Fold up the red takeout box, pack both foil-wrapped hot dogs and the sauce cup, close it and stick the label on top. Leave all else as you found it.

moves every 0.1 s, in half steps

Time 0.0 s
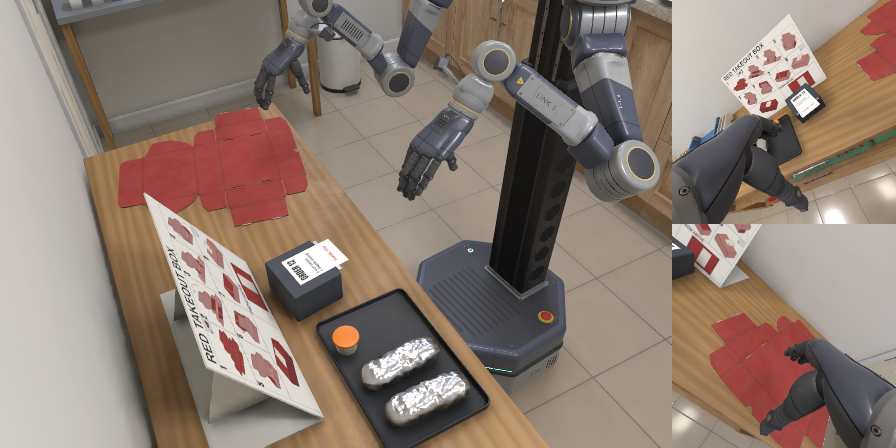C543 R458685565500600500414500449096t515488623i521606624m504606625r487607622l472604602e528691596 L534674464500600500586500551096t515512623i521394624m504394625r487393622l472396602e617665450

R503498501 L503498501
B503497496
B510489487
R497502503 L497500503 B520479474
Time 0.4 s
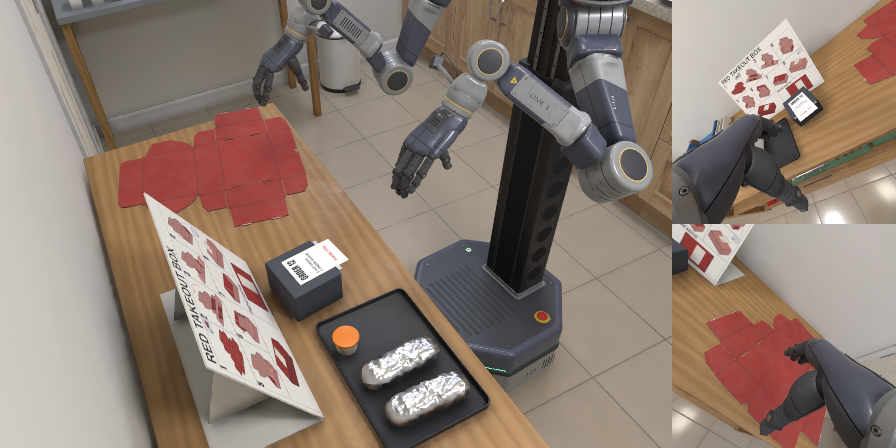C543 R456684569500600500413500451096t515488623i521606624m504606625r487607622l472604602e526691598 L529674467499600501587500549096t515512623i521394624m504394625r487393622l472396602e612665451

B529469463
B535461454
B538457449
B539457448
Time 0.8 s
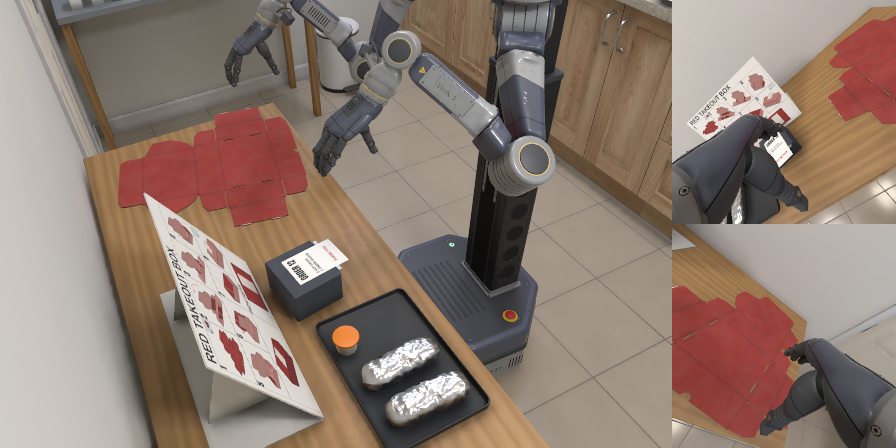C543 R433686599501600500407501464096t515488623i521606624m504606625r487607622l472604602e510691615 L490674487501600500593499536096t515512623i521394624m504394625r487393622l472396602e575665458

B537459451
B532464457
B525472466
B517481477
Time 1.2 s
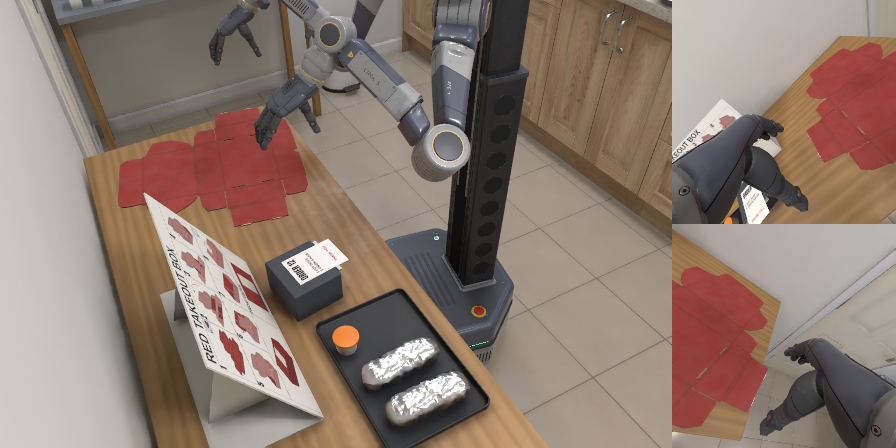C543 R420686626501600500403500476096t515488623i521606624m504606625r487607622l472604602e497691634 L463674509501600500597500525096t515512623i521394624m504394625r487393622l472396602e541665469

B508492490
R508494493
hold
hold
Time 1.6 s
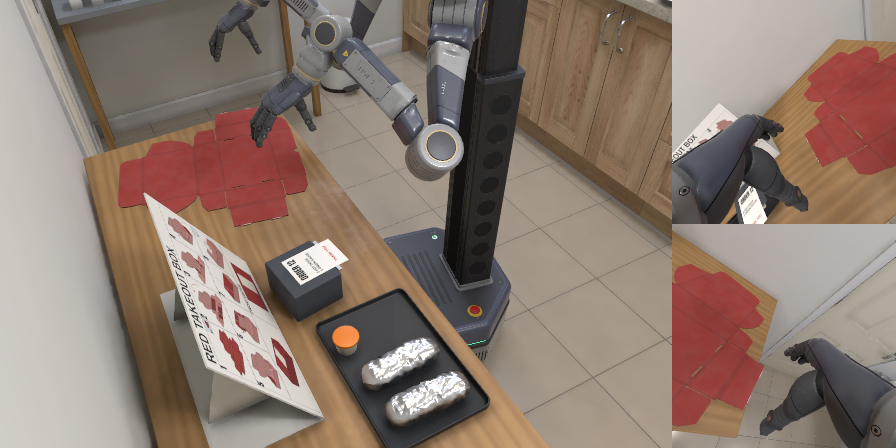C543 R420684627500600500403500476096t515488623i521606624m504606625r487607622l472604602e495691637 L463674509500600500597500524096t515512623i521394624m504394625r487393622l472396602e537665471

hold
hold
hold
hold
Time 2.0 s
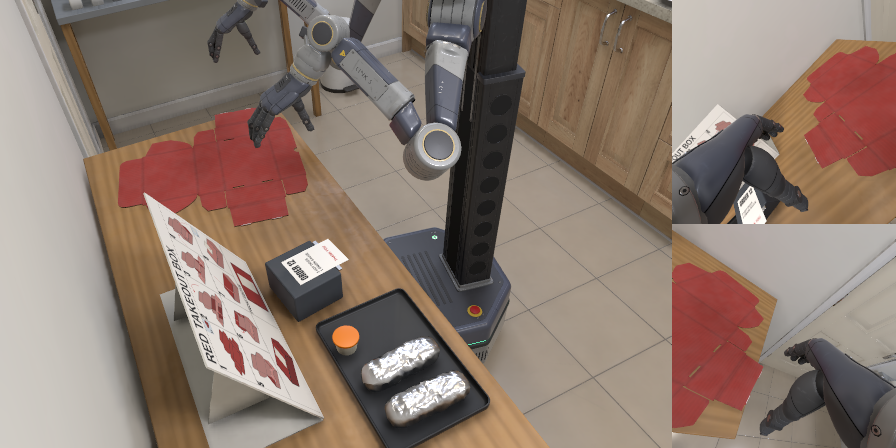C543 R419685628500600500403500476096t515488623i521606624m504606625r487607622l472604602e495691637 L462674509500600500597500524096t515512623i521394624m504394625r487393622l472396602e537665471

hold
hold
hold
R501508502e498508501 L501508502e498508501
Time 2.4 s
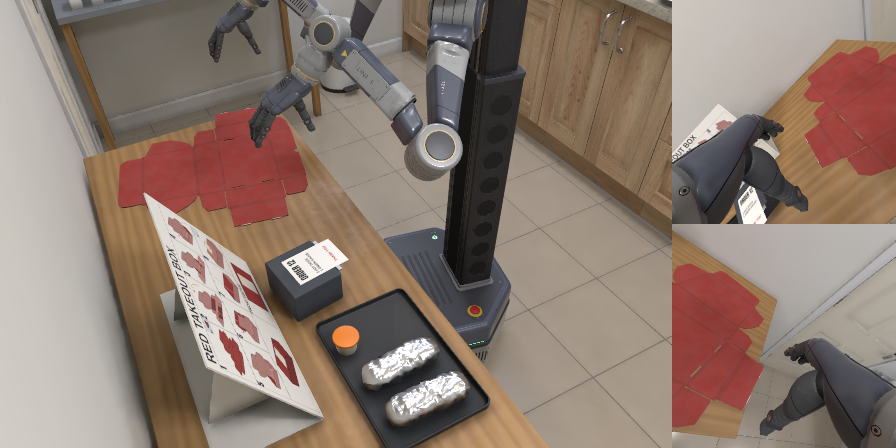C543 R419685627500600500403500476096t515488623i521606624m504606625r487607622l472604602e495691637 L462674509500600500597500524096t515512623i521394624m504394625r487393622l472396602e537665471

R501524502e498522501 L501522502e498524501
R503538501e500536500 L503538501e500538500
R502548499e504544499 L503548501e503546503
R502550499e506544498 L503550501e503548503
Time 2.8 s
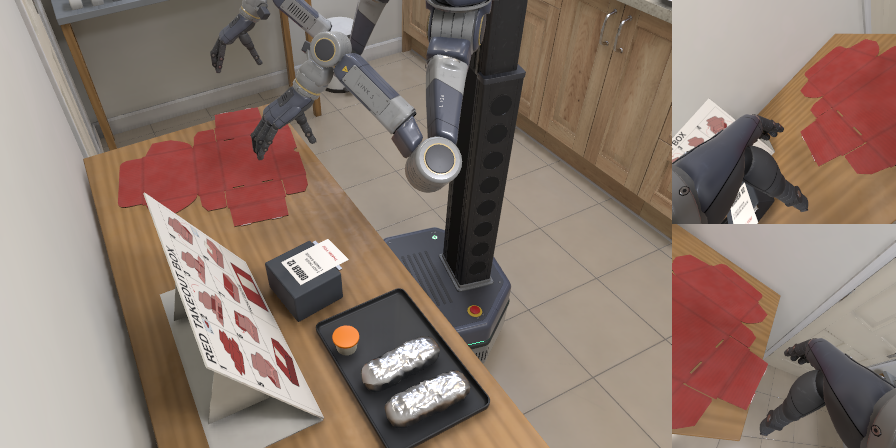C543 R419695627500600500403500476096t515488623i521606624m504606625r487607622l472604602e496698637 L462684509500600500597500524096t515512623i521394624m504394625r487393622l472396602e537673472

R503542501e502542499 L503542501e501542502
R503538501e498540501 L503538501e498540501
R501534502e496538500 L501534502e496538500
R501524502e489534500 L500524500e490530497
